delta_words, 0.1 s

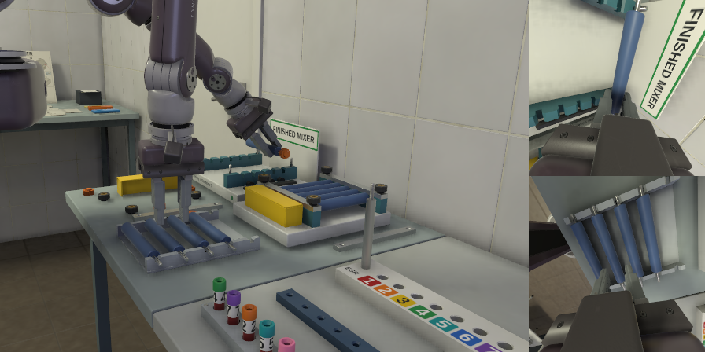R -146 268 759, -3 100 8, 92 0 39, 30. L 23 235 1164, 55 77 30, 66 -63 41, 21. Base. Camera 339, 1 25 97, 100 -3 0

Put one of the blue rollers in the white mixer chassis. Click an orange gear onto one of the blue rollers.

R right 3 down 10 near 12 tipnear 4 ccw 7 tipright 2 L right 6 down 18 away 5 tipaway 1 ccw 1 close 20
